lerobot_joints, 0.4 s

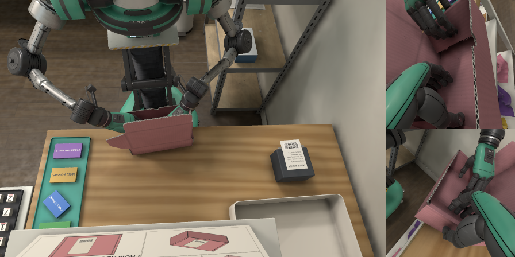R joints 33 44 -40 112 78 -75 -48, 391 -91 831, 1 1 -100, -4 100 1, 37, tips 16 36 123, 21 88 125, 4 88 125, -12 85 122, -28 86 109. L joints 13 38 -31 123 40 -66 -19, 401 86 798, 13 6 -99, -49 87 -2, 63, tips 15 -8 124, 21 -85 125, 4 -86 125, -12 -86 121, -28 -88 110. Torso joints 252. Base. Camera 818 49 1696, -42 11 -90, 15 99 5
{"right_j1.pos": 33.4, "right_j2.pos": 44.0, "right_j3.pos": -40.3, "right_j4.pos": 112.4, "right_j5.pos": 78.3, "right_j6.pos": -75.3, "right_j7.pos": -48.3, "right_grip.pos": 38, "right_thumb_x.pos": 15.5, "right_thumb_y.pos": 35.7, "right_thumb_z.pos": 122.7, "right_index_x.pos": 21.2, "right_index_y.pos": 87.6, "right_index_z.pos": 125.4, "right_middle_x.pos": 3.8, "right_middle_y.pos": 87.6, "right_middle_z.pos": 124.9, "right_ring_x.pos": -12.4, "right_ring_y.pos": 84.6, "right_ring_z.pos": 121.7, "right_little_x.pos": -27.5, "right_little_y.pos": 86.2, "right_little_z.pos": 109.4, "left_j1.pos": 12.8, "left_j2.pos": 37.8, "left_j3.pos": -31.3, "left_j4.pos": 123.3, "left_j5.pos": 40.2, "left_j6.pos": -65.6, "left_j7.pos": -19.0, "left_grip.pos": 65, "left_thumb_x.pos": 14.9, "left_thumb_y.pos": -7.8, "left_thumb_z.pos": 124.1, "left_index_x.pos": 21.0, "left_index_y.pos": -85.4, "left_index_z.pos": 125.4, "left_middle_x.pos": 3.9, "left_middle_y.pos": -85.6, "left_middle_z.pos": 125.2, "left_ring_x.pos": -12.5, "left_ring_y.pos": -86.1, "left_ring_z.pos": 121.5, "left_little_x.pos": -27.8, "left_little_y.pos": -88.2, "left_little_z.pos": 109.5, "t1.pos": 251.6, "forward.pos": 0.0, "left.pos": 0.0, "turn_left.pos": 0.0}

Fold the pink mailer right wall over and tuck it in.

{"right_j1.pos": 31.3, "right_j2.pos": 44.3, "right_j3.pos": -39.4, "right_j4.pos": 110.8, "right_j5.pos": 80.1, "right_j6.pos": -73.0, "right_j7.pos": -51.8, "right_grip.pos": 36, "right_thumb_x.pos": 16.0, "right_thumb_y.pos": 36.2, "right_thumb_z.pos": 122.2, "right_index_x.pos": 21.2, "right_index_y.pos": 86.1, "right_index_z.pos": 125.5, "right_middle_x.pos": 3.8, "right_middle_y.pos": 86.7, "right_middle_z.pos": 124.9, "right_ring_x.pos": -12.4, "right_ring_y.pos": 83.8, "right_ring_z.pos": 121.7, "right_little_x.pos": -27.5, "right_little_y.pos": 86.9, "right_little_z.pos": 109.2, "left_j1.pos": 12.6, "left_j2.pos": 37.6, "left_j3.pos": -31.9, "left_j4.pos": 121.7, "left_j5.pos": 40.1, "left_j6.pos": -65.0, "left_j7.pos": -19.8, "left_grip.pos": 64, "left_thumb_x.pos": 15.5, "left_thumb_y.pos": -9.4, "left_thumb_z.pos": 124.7, "left_index_x.pos": 22.2, "left_index_y.pos": -85.8, "left_index_z.pos": 125.0, "left_middle_x.pos": 3.9, "left_middle_y.pos": -85.8, "left_middle_z.pos": 125.2, "left_ring_x.pos": -12.4, "left_ring_y.pos": -86.3, "left_ring_z.pos": 121.2, "left_little_x.pos": -27.7, "left_little_y.pos": -88.3, "left_little_z.pos": 109.9, "t1.pos": 251.0, "forward.pos": -0.1, "left.pos": -0.2, "turn_left.pos": 0.0}
